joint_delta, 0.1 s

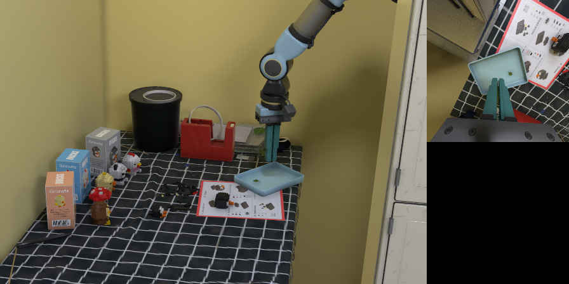R joints -5 30 -9 118 6 33 56, 618 -156 70, 0 -2 -100, 91 42 -1, 3. Torso joints 581. Camera 527 1479 801, 13 -91 -39, -99 -16 3

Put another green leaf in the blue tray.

R499515529514502468569502
